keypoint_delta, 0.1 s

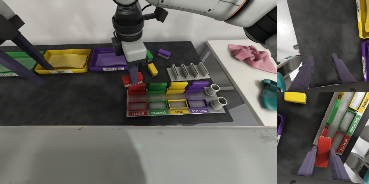R -23 299 241, 0 100 0, 30 1 -95, 33. L -311 243 210, 0 100 0, -1 0 100, 50. Base. Head 0 60. Camera 464, 0 87 50, 100 0 0

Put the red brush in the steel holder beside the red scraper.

R509502469508500492491500504 L500500500 B500500500
